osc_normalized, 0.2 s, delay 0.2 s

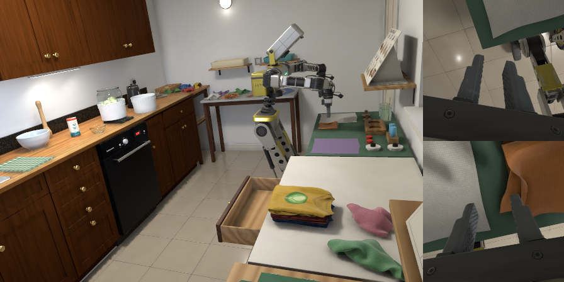R 390 9 864, 1 -8 -100, 4 -100 8, 40. L 321 269 952, 0 0 -100, -47 -89 0, 24. Base. Camera 567 -2294 1501, -41 86 -31, 91 39 -14

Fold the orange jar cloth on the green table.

[0.004, -0.078, 0.048, 0.026, -0.003, 0.001, -0.08, 0.000, 0.000, 0.000, 0.000, 0.000, 0.000, 0.56, 0.000, 0.000, 0.000]
